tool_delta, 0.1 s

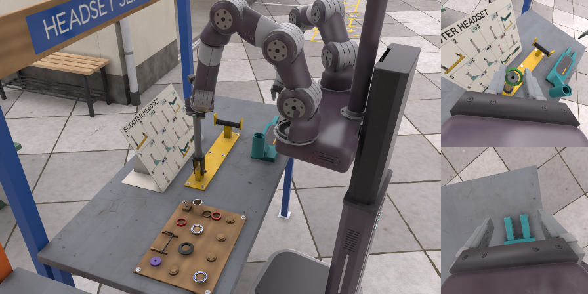R 303 888 1751, 16 90 41, 93 0 -36, 94. L -95 694 1280, -15 64 75, 98 0 20, 38. Base. Camera 1008, -1 55 83, 100 1 0

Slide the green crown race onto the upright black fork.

L497499503500500500490 B500500500
